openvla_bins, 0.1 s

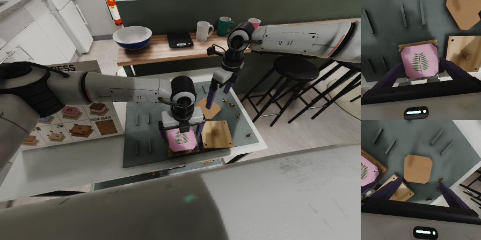R 177 -103 569, 0 54 84, 72 -59 37, 128. L 7 71 517, 0 54 84, 98 -16 10, 128. Base. Head -10 57. Camera 527, 0 -54 -84

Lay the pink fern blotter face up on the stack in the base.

128 128 128 128 128 128 255 128 128 128 128 128 128 255 128 128 128 128 128
